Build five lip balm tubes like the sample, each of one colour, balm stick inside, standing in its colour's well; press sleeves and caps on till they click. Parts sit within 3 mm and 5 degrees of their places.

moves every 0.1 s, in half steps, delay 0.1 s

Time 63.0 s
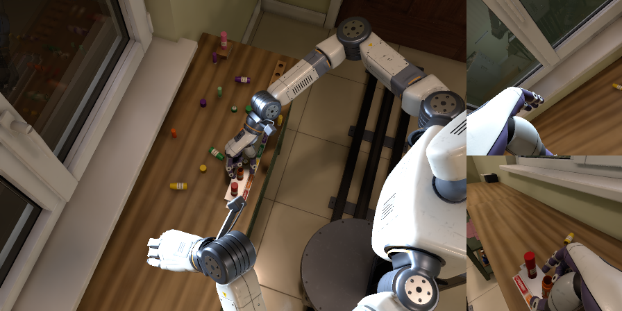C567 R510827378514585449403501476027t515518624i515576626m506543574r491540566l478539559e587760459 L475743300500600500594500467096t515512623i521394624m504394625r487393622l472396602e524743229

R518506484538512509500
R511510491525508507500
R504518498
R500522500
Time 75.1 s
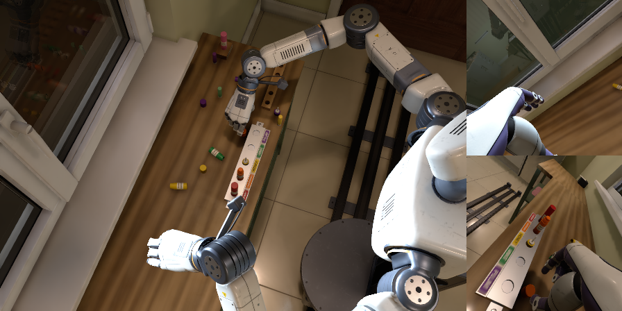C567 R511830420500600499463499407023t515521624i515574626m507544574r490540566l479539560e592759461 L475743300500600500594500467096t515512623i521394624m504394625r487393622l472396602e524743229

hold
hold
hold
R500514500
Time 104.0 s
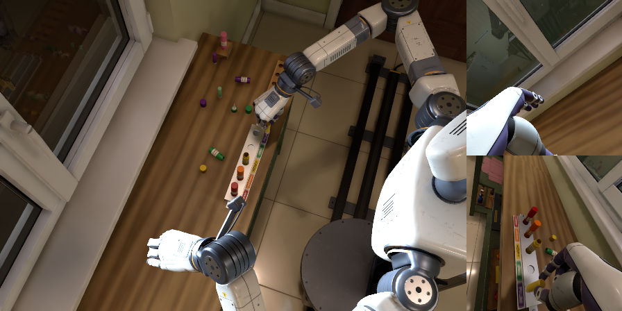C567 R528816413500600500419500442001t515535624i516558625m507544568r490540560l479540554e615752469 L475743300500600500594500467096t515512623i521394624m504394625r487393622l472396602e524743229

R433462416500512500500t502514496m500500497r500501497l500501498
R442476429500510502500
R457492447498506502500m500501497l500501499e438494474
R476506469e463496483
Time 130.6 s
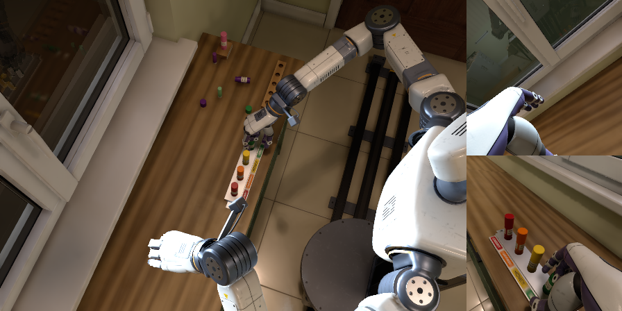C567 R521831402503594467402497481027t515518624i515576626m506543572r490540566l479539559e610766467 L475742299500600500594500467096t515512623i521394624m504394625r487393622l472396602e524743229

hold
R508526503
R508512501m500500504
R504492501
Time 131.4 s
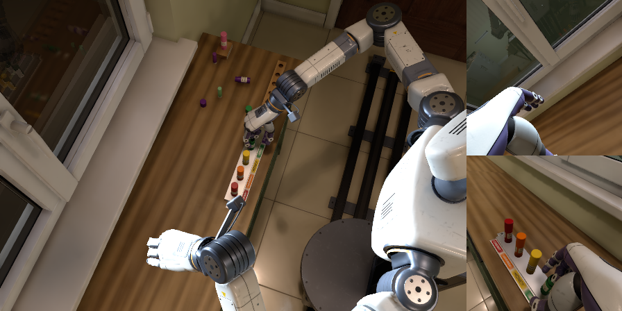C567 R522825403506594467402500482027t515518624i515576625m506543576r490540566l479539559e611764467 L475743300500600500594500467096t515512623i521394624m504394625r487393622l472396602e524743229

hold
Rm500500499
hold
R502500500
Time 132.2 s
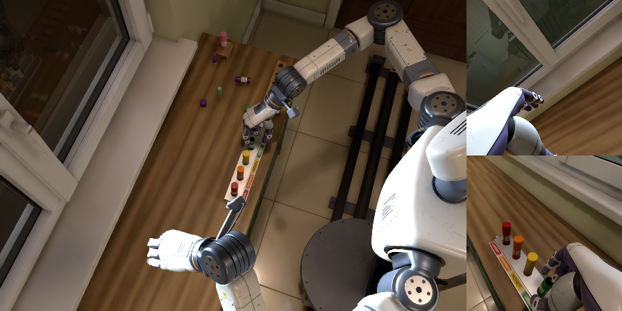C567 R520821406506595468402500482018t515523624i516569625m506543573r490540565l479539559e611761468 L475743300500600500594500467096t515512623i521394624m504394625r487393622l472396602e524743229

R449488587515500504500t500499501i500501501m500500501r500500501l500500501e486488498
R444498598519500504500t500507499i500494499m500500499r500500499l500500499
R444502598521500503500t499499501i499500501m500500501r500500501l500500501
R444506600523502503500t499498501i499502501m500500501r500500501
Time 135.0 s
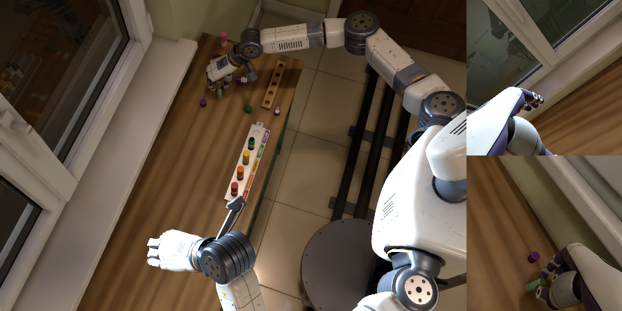C567 R491832457500600500402500482001t515537624i516561625m507543572r490540564l479539558e594766461 L475743300500600500594500467096t515512623i521394624m504394625r487393622l472396602e524742229

R518458465i503486495m500500497r500500497l501500497
R531450442t502513496m500500497r500500497
R540448422i502486496m500500497r500500497l500500498e535462520
R545450411m500500497r500500497l500500498
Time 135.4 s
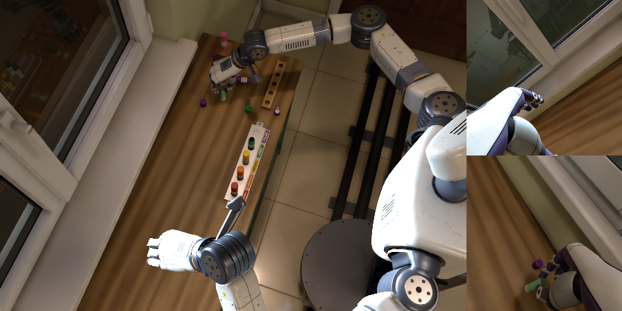C567 R495824449500600500402500482000t514537624i517560625m507543569r490540561l480539555e598762463 L475743300500600500594500467096t515512623i521394624m504394625r487393622l472396602e524743229

R546454405
R548460403m500500497r500501498l500501498
R548462403
R550466403
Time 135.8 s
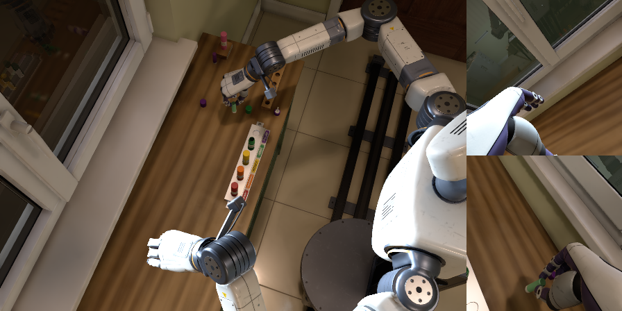C567 R504815431500600500402500482001t514536624i516560625m507544565r491540558l479540552e604756466 L475743300500600500594500467096t515512623i521394624m504394625r487393622l472396602e524742229

R550468401m500501498r499501499l500501499
R546474405
R538484420e490492497
R529500442t503514495r500501499l500501499e487498496
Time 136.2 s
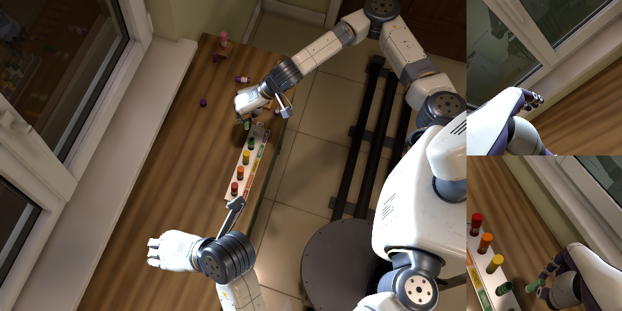C567 R513809413500600500402500482001t514536624i516560625m507545563r490541557l478541551e605755467 L475743300500600500594500467096t515512623i521394624m504394625r487393622l472396602e524742229

R517508463e490496497
Re496504499
R501500496
hold
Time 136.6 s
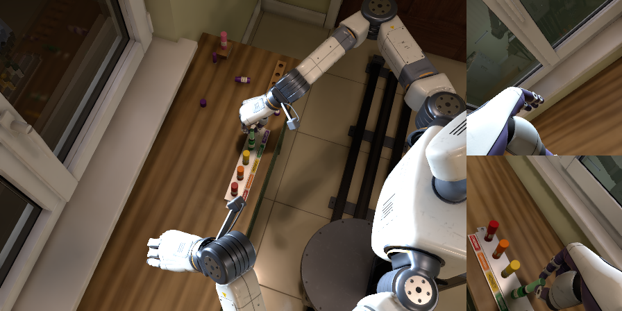C567 R516810406500600500402500482001t515536624i516560625m507545563r490542556l478542551e603754466 L475743300500600500594500467096t515512623i521394624m504394625r487393622l472396602e524743229

hold
R504508501499500506500
R506514503497500510500
R506520503497500508500
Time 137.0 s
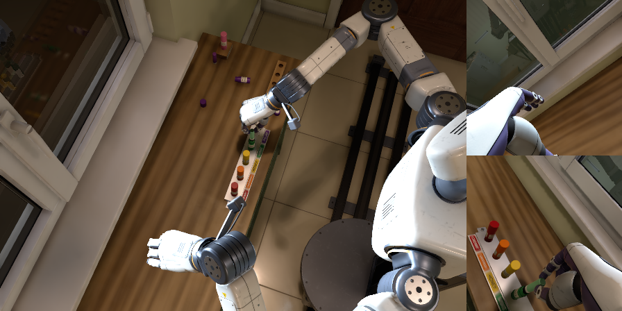C567 R517811406498600500402498482001t515536624i516560625m507545563r490542556l478542550e603755466 L475743300500600500594500467096t515512623i521394624m504394625r487393622l472396602e524742229

R502522502
R500538500498500502500
R500554500
R500556500
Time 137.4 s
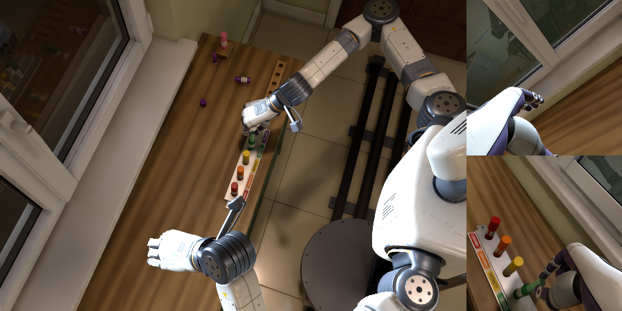C567 R517817407495600498402494482001t515536624i516560625m507545563r490542556l478542550e606758467 L475743300500600500594500467096t515512623i521394624m504394625r487393622l472396602e524742229

R500544502t502510497i502490497r500501500
R500524500t500504499i500496499
R500512500t500499500i500501500r500499500
Rt500497500i499503500r500499500
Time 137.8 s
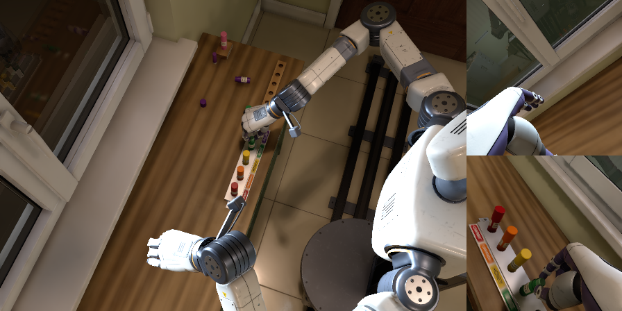C567 R517824407494600498402494482003t515535624i515561626m507545563r490542556l478542550e606762466 L475743300500600500594500467096t515512623i521394624m504394625r487393622l472396602e524742229

Rt500495500i500505500
Rt500492500i500507500m500501503r500499504l501498502
Rt500493500i500505500m500499504l501498505
Rt500496500i500501500m499499508r500499507l500499504
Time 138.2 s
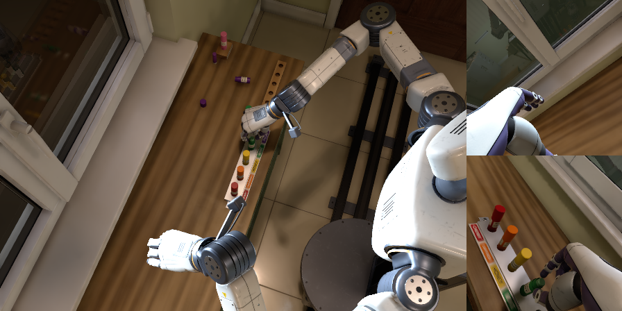C567 R517824407495600498402494482012t515529624i515567626m507545564r490541558l479541552e606762466 L475743300500600500594500467096t515512623i521394624m504394625r487393622l472396602e524742229

R499500508500502500500t500493500i500505500m499499508l500499506
R500504528502504498500r500500504
R497510553502510498500m500500502l500499504e519490508
R496516575502516498500m500500502r500500502e528488511
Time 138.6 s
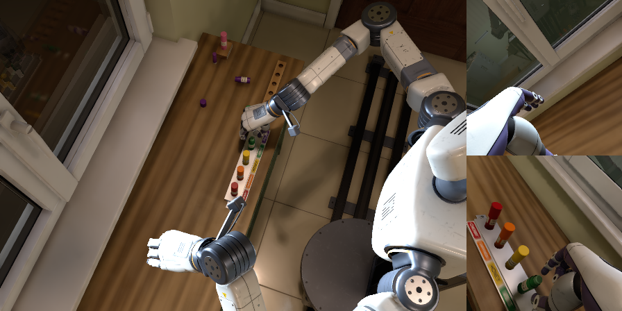C567 R517825410495600499401495484021t515522624i515572626m506544573r490540564l479539558e607762466 L475743300500600500594500467096t515512623i521394624m504394625r487393622l472396602e524742229

R495518589499520496500
R496518593501522496500
R494520594501522496500
R496520591501522496500
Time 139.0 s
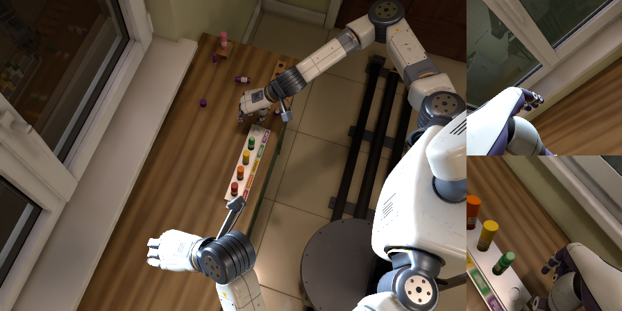C567 R516828427497600500400497497022t515521624i515573626m506543574r490540566l478539560e612761468 L475743300500600500594500467096t515512623i521394624m504394625r487393622l472396602e524743229

R495520583501518496500
R496518563502512498500
R497514541
R498506518500504500500
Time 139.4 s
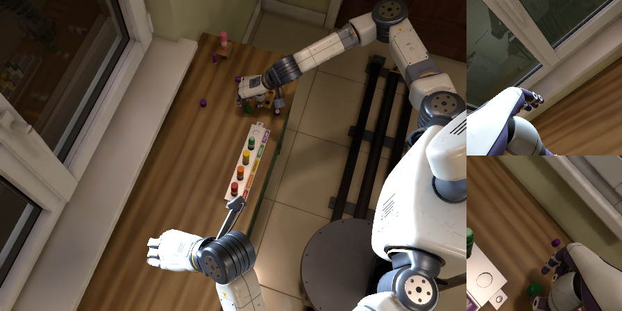C567 R515832442500600500400500507022t515521624i515573626m506543574r490540566l478539560e615761469 L475743300500600500594500467096t515512623i521394624m504394625r487393622l472396602e524743229

hold
R500500500
hold
R500502500
R500514500
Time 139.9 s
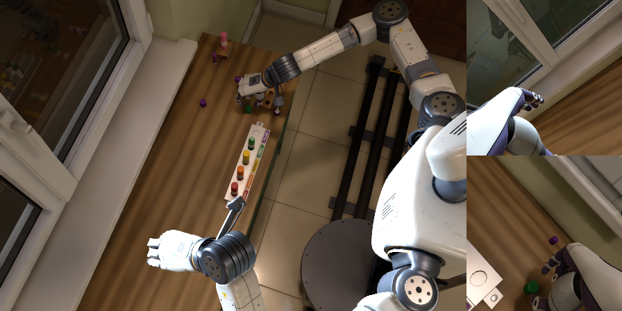C567 R515832443500600500400500508022t515521624i515573626m506543574r490540566l478539560e615761469 L475743300500600500594500467096t515512623i521394624m504394625r487393622l472396602e524743229

R500528500
R500538500
R500536500500498500500t500506500i499494500e492508497
R502526498
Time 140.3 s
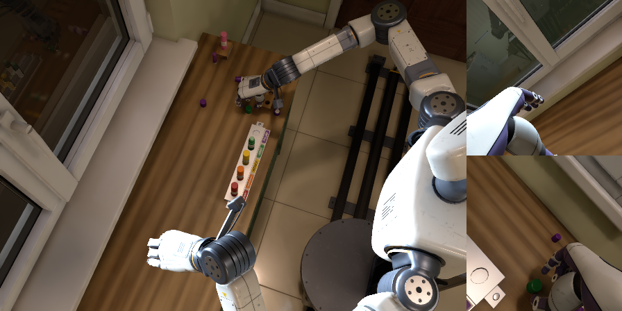C567 R515837443500600500400500508022t515521624i515573626m506543574r490540566l478539560e614763468 L475743300500600500594500467096t515512623i521394624m504394625r487393622l472396602e524743229

R500514500i500494500
Rt500504500i500493500
Rt500504500i501493500
Rt500504500i501493500
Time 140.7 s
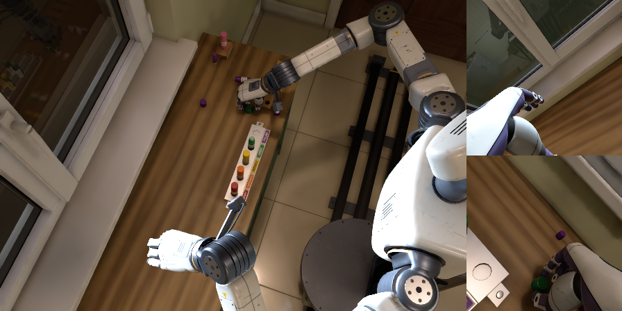C567 R515840443500600500400500508013t515527624i515566626m506543574r490540566l478539560e613764468 L475743300500600500594500467096t515512623i521394624m504394625r487393622l472396602e524743229

Rt500500499i500496499
Rt501506498i501492497m500500499l501500499
R499490496t501513496i502486495m500500497r500500497l501500497
R500472488t502519494i503484494
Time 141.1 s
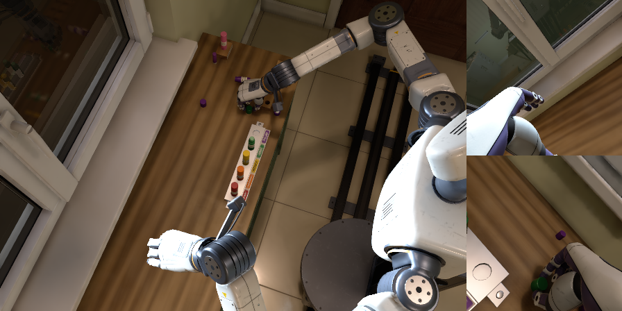C567 R515840443500600500400500508010t515528624i515561626m506544574r490540566l478539559e613764468 L475743300500600500594500467096t515512623i521394624m504394625r487393622l472396602e524743229

R502450467500498500500m500500497r500500497
R502436441500496500500t502518495m500500497r500500497l501501497
R503430413500494502500t501511498i501489497m500500497
R502424391500492502500t501507499i500494498m500500497r500500497e469478496
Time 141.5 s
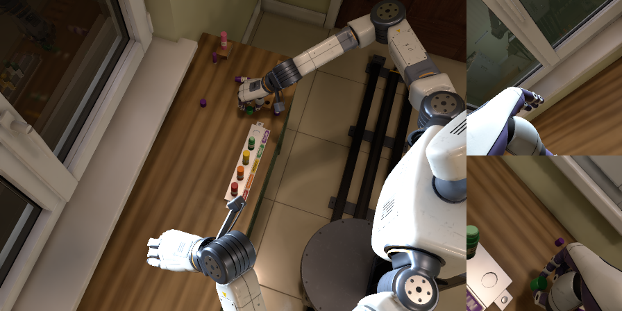C567 R516831435500600500400500506007t515530624i516560625m506544570r490540561l479539555e613761468 L475743300500600500594500467096t515512623i521394624m504394625r487393622l472396602e524743229

R503430383500490500500t501509498i501492498m500500497r500500497l500500498
R502440391500492500500t502511497i502490497m500500497l500500498
R503464411500494500500t502513496i502488496m500500497r499501498
R502486435t502515496i502486495m500500497r499501498l500501499
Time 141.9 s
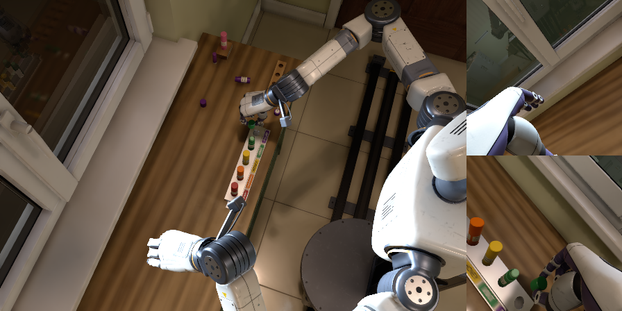C567 R516819416499600501400499501008t515529624i516561626m506544567r491540559l479540553e606759467 L475743300500600500594500467096t515512623i521394624m504394625r487393622l472396602e524742229

R503502459t501516495i502484494m500500497l500501499
Rt501510497i502490496m500501498r500501499l500501499
Rt500507498i501493498l500501499
R500500500r500502499
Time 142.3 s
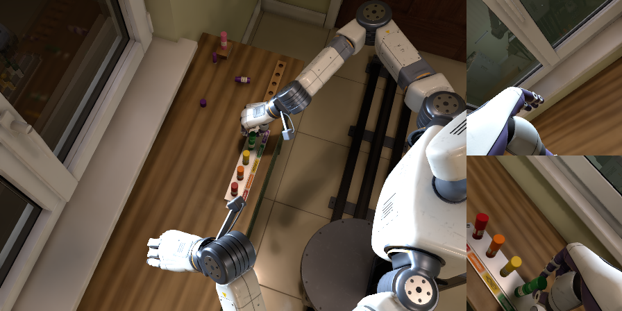C567 R517818407499600501400499500008t516530624i516560625m506544563r490541557l479541552e601760465 L475743300500600500594500467096t515512623i521394624m504394625r487393622l472396602e524742229

hold
R500502500
R498510502
R498520502502500500500
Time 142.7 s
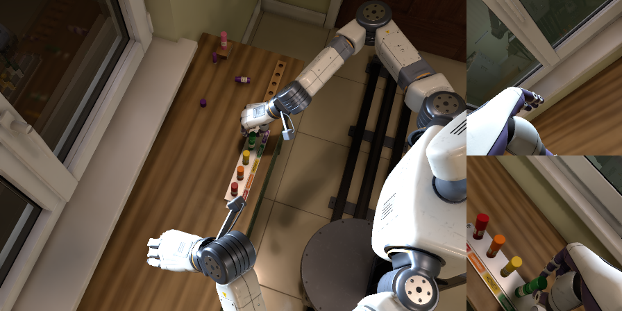C567 R517818407499600500400499500009t515530624i515561625m506545563r490543556l478542551e601760465 L475743300500600500594500467096t515512623i521394624m504394625r487393622l472396602e524742229

R498522502
R500520500502500500500
R500518500
R500518500t501505499i501494498
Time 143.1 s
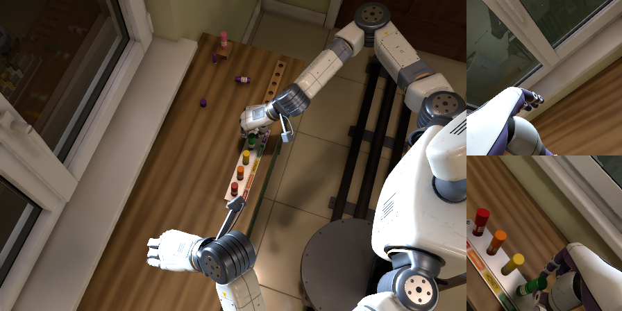C567 R516821407499600501400499500009t515530624i515561625m506545563r490543556l478542551e601761465 L475743300500600500594500467096t515512623i521394624m504394625r487393622l472396602e524742229

R500512500t500502500i500498500
R500508500t500499500i500501500
Rt500497500i500503500
Rt500495500i500505500
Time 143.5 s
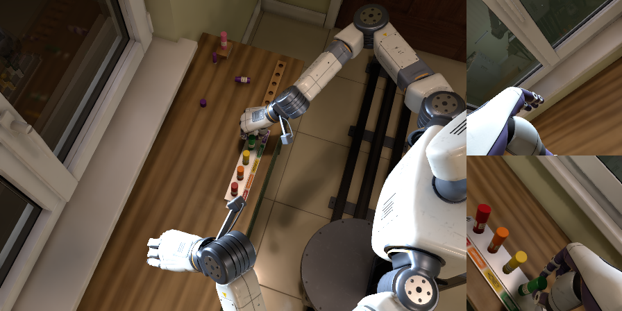C567 R516824407499600502400499500010t515529624i515562626m506545563r490543556l478542551e601763464 L475743300500600500594500467096t515512623i521394624m504394625r487393622l472396602e524742229

Rt500493500i500508500m500498503r500499502l500498504
Rt500497500m500498505r500498506l500499503
Ri500503500m500499508r500499504l501498506
R502502498494500499500t500495500i500506500l501499504
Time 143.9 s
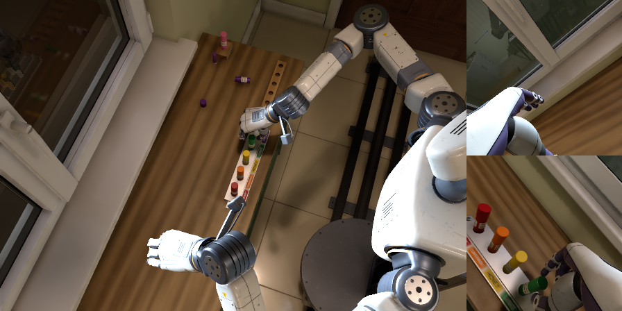C567 R516824407499600502400499500019t515523624i515570626m506543566r490542559l478540554e601763464 L475743300500600500594500467096t515512623i521394624m504394625r487393622l472396602e524742229

R505504493484500500500m500501506r500500502l500500503
R509506491472500500500m500500502l500500502
R515506488462500499500m500500502r500500502
R519504488460498499500r500500502e540502511
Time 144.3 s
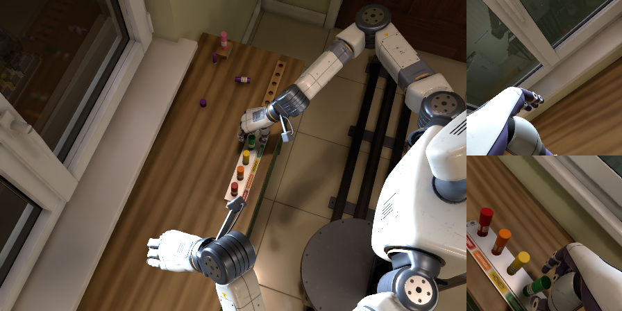C567 R517825406499600492400499500026t515518624i515575626m506544573r490541562l478540558e603763465 L475743300500600500594500467096t515512623i521394624m504394625r487393622l472396602e524743229

R519502488462498499500m500500501r500500502l501500501e538498511
R515506490470500500500r500500502
R507512495
R504518499r500499501
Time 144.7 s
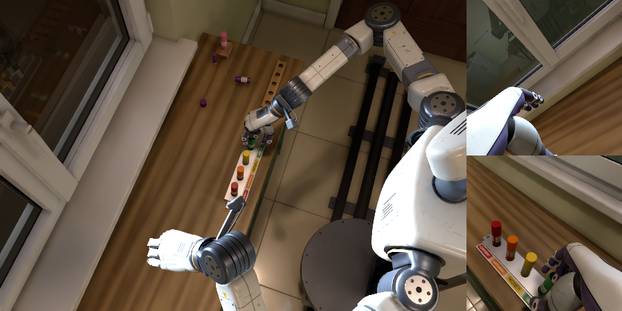C567 R521825402500595468400500499027t515518624i515576626m506543574r490541565l479539559e610764467 L475743300500600500594500467096t515512623i521394624m504394625r487393622l472396602e524743229

R500522500r500499501
R502524498500500498500
R504530499
R506534499m500500502
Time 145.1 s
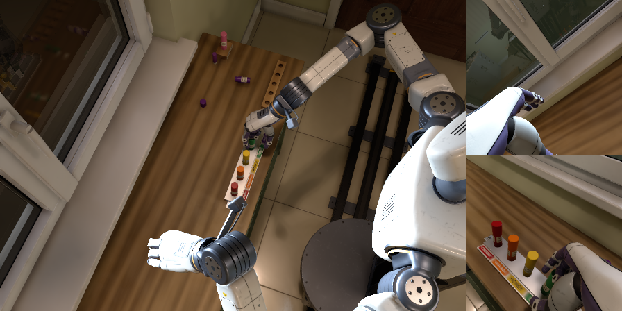C567 R521827402499594466400498499027t515518624i515576626m506543573r490540566l479539559e611765467 L475742300500600500594500467096t515512623i521394624m504394625r487393622l472396602e524743229

R506536501
Rm500500503
hold
R508526501
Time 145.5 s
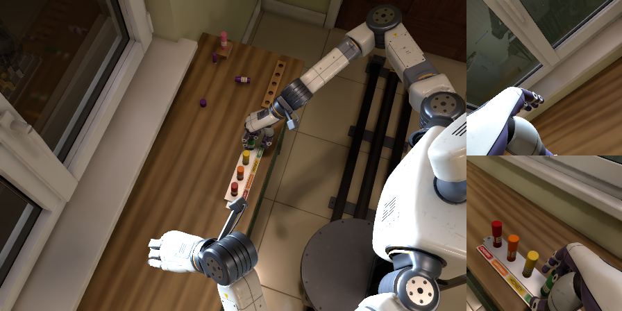C567 R520828402497594467400496499027t515518624i515576626m506543572r490540566l479539559e611766467 L476742299500600500594500467096t515512623i521394624m504394625r487393622l472396602e524743229

R506512499m500500504
R504492499
R502468500
R500458498m500501502
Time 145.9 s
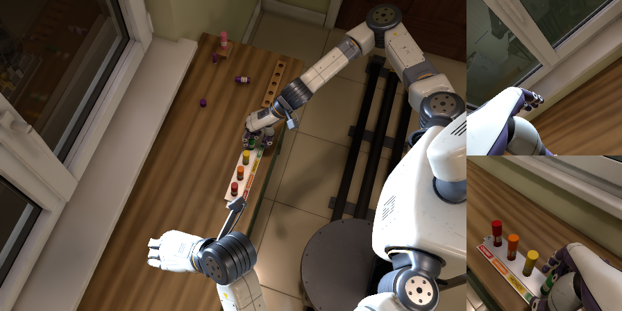C567 R521827402499594467400499499027t515518624i515576626m506543575r490540566l479539559e611765467 L475743300500600500594500467096t515512623i521394624m504394625r487393622l472396602e524743229

R502468498m500500499
R502488498
Rm500500498
hold
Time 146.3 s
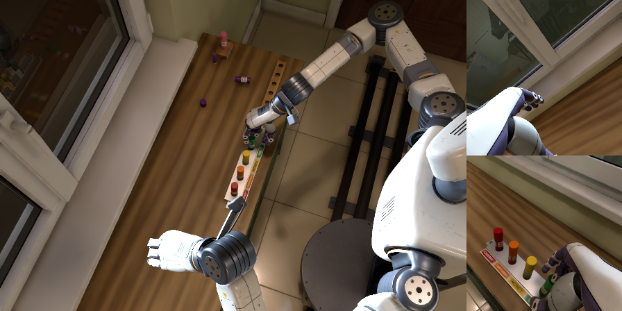C567 R521821402500594466400500500027t515518624i515576626m506543575r490540566l479539559e611763468 L475742300500600500594500467096t515512623i521394624m504394625r487393622l472396602e524743229

hold
hold
R503480508500498500500t500502500i500497499
R509464519502494502500t500508499i500491498m500500498r500500499l500500499
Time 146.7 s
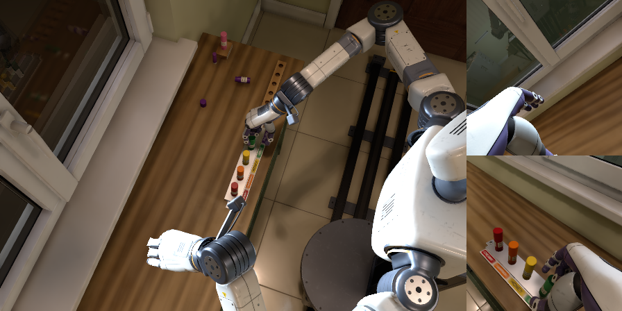C567 R521821402500594466400500499027t515518624i515576626m506544574r490540566l479539559e611763468 L475743300500600500594500467096t515512623i521394624m504394625r487393622l472396602e524743229

R522460548504486501500t500503500i500497500m500500499r499500500l500499500e544468512
R538474574506478501500t500507499i500493499m500500498r500500498l500500498e564466514
R544490593508472501500t500501500i500500501m500500501r500500501l500500501
R547506599510468503500t500499501i500502501
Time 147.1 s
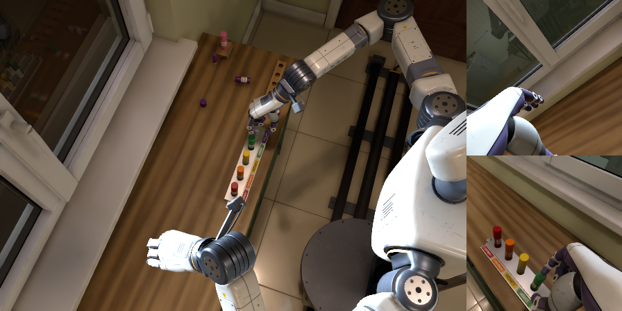C567 R525815410502595469400500491019t515523624i515570625m506543573r490540565l479539559e618758470 L475743300500600500594500467096t515512623i521394624m504394625r487393622l472396602e524743229

R547520597510466503500t500497501m500500502
R545530595510466503500
R541540585510468501500t500499500
R538550578508472501500
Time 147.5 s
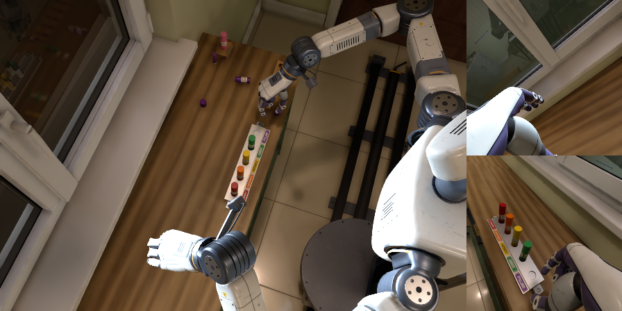C567 R534818429507597476404499470021t515522624i516572626m506543574r490540566l479539560e631756471 L475743300500600500594500467096t515512623i521394624m504394625r487393622l472396602e524743229

R527552553506482501500
R514546530504490501500
R505528509
R500512502
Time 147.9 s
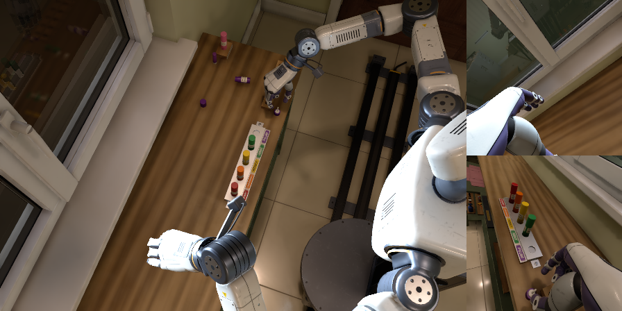C567 R540827440509598481409500458021t515522624i516572626m506543574r490540566l479539560e634758470 L475743300500600500594500467096t515512623i521394624m504394625r487393622l472396602e524743229

hold
hold
hold
R500518500
R500536500
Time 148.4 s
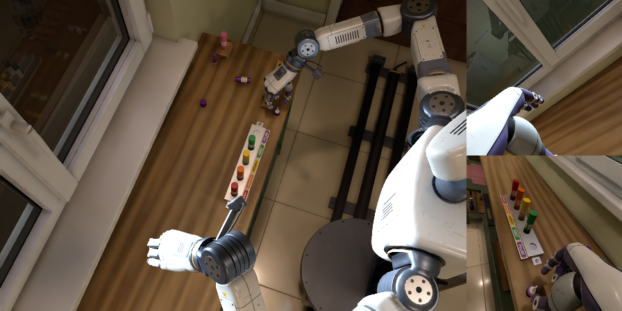C567 R540829441509598481410500457021t515522624i516572626m506543574r490540566l479539560e634759470 L475743300500600500594500467096t515512623i521394624m504394625r487393622l472396602e524743229

R500550500
R500548500
R500542500e488506500
R500530500t500505500i500494500
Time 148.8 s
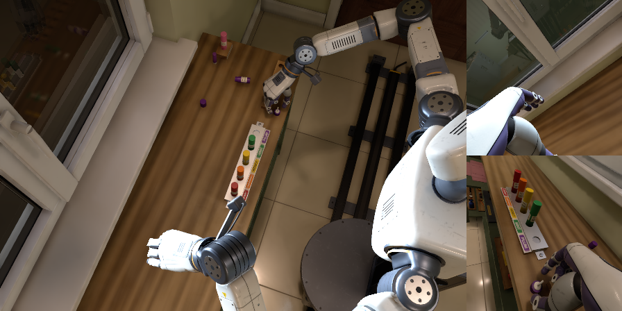C567 R540838441509598481410500457021t515522624i516572626m506543574r490540566l479539560e632761470 L475743300500600500594500467096t515512623i521394624m504394625r487393622l472396602e524743229

R500518500
R500510500t500505500i500493499
Rt500504500i500493500
R500502500t500504500i500494500
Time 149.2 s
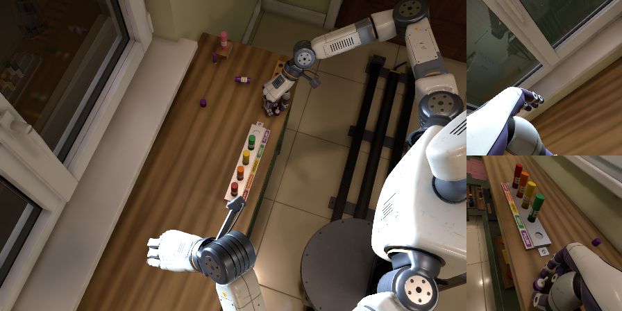C567 R540841441509598481410500457013t515527624i516566625m506543574r490540566l479539560e630762470 L475743300500600500594500467096t515512623i521394624m504394625r487393622l472396602e524743229

Rt500504500i500495500
Rt500500499
Rt500505499i501493498m500500499r500500499l500500499
R498492496t501511497i502488496m500500497r500500497l501500497
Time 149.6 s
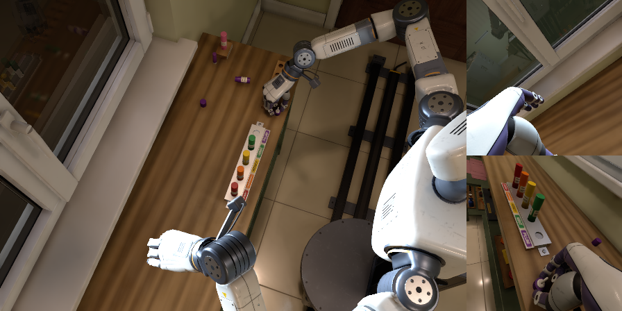C567 R540841441509598481410500457010t515528624i515562626m506543574r490540566l479539560e630762470 L475743300500600500594500467096t515512623i521394624m504394625r487393622l472396602e524743229

R493476491500502500500t501515496i502486495
R481466478500508500500m500500497r500500497l501501497
R467466464500514500500t501515496i502486496m500500497r500500497l501500497
R455474451500520502500t501510497i502490497m500500497r500500497
